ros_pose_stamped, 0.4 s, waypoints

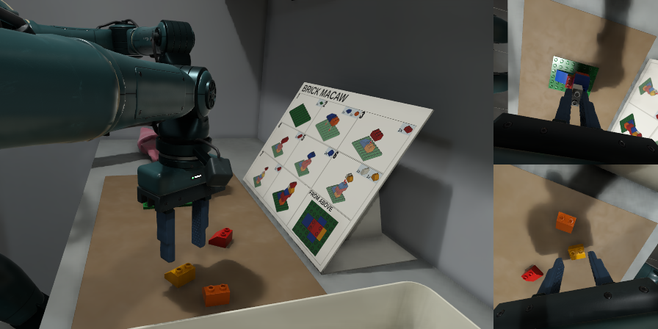R 406 -221 69, 0 -1 -100, -85 -53 0, 44. L 427 76 137, 1 1 -100, 100 4 1, 15. Base. Camera 349 -644 327, 30 90 -31, 95 -30 6
right_pose: {position: {x: 0.4063, y: -0.2209, z: 0.0690}, orientation: {x: 0.874, y: -0.486, z: 0.003, w: 0.002}}
right_gripper: {position: 0.0436}
left_pose: {position: {x: 0.4268, y: 0.0757, z: 0.1371}, orientation: {x: -0.694, y: -0.720, z: -0.006, w: 0.002}}
left_gripper: {position: 0.0146}
base: {forward: 0.0000, left: 0.0000, turn_left: 0.000}

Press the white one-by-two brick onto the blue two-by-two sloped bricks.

right_pose: {position: {x: 0.4066, y: -0.2214, z: 0.0698}, orientation: {x: 0.872, y: -0.490, z: 0.003, w: 0.002}}
left_pose: {position: {x: 0.4281, y: 0.0691, z: 0.1269}, orientation: {x: -0.705, y: -0.709, z: -0.006, w: 0.001}}
left_gripper: {position: 0.0000}
base: {forward: -0.0006, left: -0.0003, turn_left: 0.000}
